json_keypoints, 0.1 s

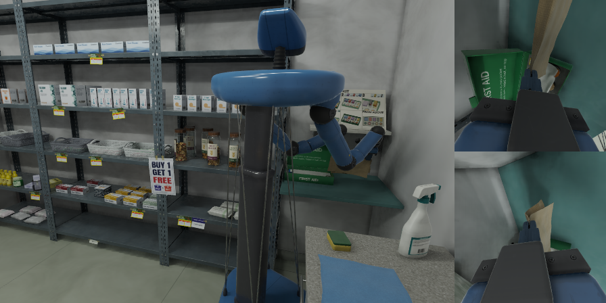R 701 -295 191, 49 23 -84, -75 -38 -54, 2. L 613 -117 191, 50 22 -84, -75 -38 -55, 2. Base. Camera -1097 -694 594, 72 66 -23, 68 -74 2
{"right": {"points": [641.8, -323.0, 292.2, 708.9, -291.0, 197.4, 692.5, -299.3, 185.5]}, "left": {"points": [552.9, -143.9, 291.6, 604.4, -121.3, 185.0, 620.7, -112.9, 197.0]}, "base": [0.0, 0.0, 0.000]}

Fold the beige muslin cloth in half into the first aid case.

{"right": {"points": [629.2, -304.9, 286.5, 703.1, -269.6, 198.1, 687.6, -277.4, 184.7]}, "left": {"points": [542.6, -126.6, 286.6, 600.1, -98.7, 184.5, 615.6, -90.8, 197.7]}, "base": [-0.1, 0.0, 0.000]}
